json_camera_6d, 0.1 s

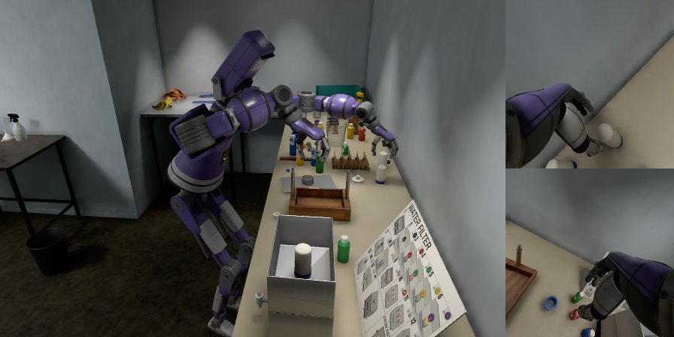R 196 -39 1167, 5 90 43, 94 10 -33, 45, tips 15 17 124, 24 77 126, 6 77 126, -10 40 66. L 604 -66 1639, 4 90 43, -91 -14 39, 58, tips 15 -10 124, 24 -83 125, 6 -83 125, -10 -40 66. Base. Camera 818, -4 -90 -43
{"right": {"position": [0.196, -0.039, 1.167], "rotation": [0.339, -0.419, 0.842, 0.939, 0.102, -0.327], "gripper": 0.045, "thumb": [0.015, 0.017, 0.124], "index": [0.024, 0.077, 0.126], "middle": [0.006, 0.077, 0.126], "ring": [-0.010, 0.040, 0.066]}, "left": {"position": [0.604, -0.066, 1.639], "rotation": [-0.409, 0.405, -0.818, -0.912, -0.143, 0.385], "gripper": 0.058, "thumb": [0.015, -0.010, 0.124], "index": [0.024, -0.083, 0.125], "middle": [0.006, -0.083, 0.125], "ring": [-0.010, -0.040, 0.066]}, "base": [0.000, 0.000, 0.000]}

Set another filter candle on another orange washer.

{"right": {"position": [0.196, -0.039, 1.167], "rotation": [0.339, -0.419, 0.842, 0.939, 0.102, -0.327], "gripper": 0.045, "thumb": [0.014, 0.016, 0.124], "index": [0.024, 0.077, 0.126], "middle": [0.006, 0.077, 0.126], "ring": [-0.010, 0.040, 0.066]}, "left": {"position": [0.606, -0.050, 1.646], "rotation": [-0.410, 0.408, -0.815, -0.911, -0.143, 0.387], "gripper": 0.055, "thumb": [0.015, -0.012, 0.125], "index": [0.024, -0.082, 0.125], "middle": [0.006, -0.083, 0.125], "ring": [-0.010, -0.040, 0.066]}, "base": [0.000, 0.000, 0.000]}
